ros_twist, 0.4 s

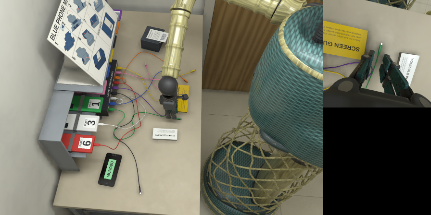R 495 147 49, -10 -2 -99, -27 96 1, 25. Base. Camera 182 882 1396, 24 -47 -85, -89 -45 0

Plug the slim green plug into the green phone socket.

twist: {linear: {x: -0.002, y: -0.001, z: -0.021}, angular: {x: -0.01, y: 0.00, z: 0.01}}
gripper: {position: 0.016}
cmd_vel: {linear: {x: 0.000, y: 0.000}, angular: {z: 0.000}}
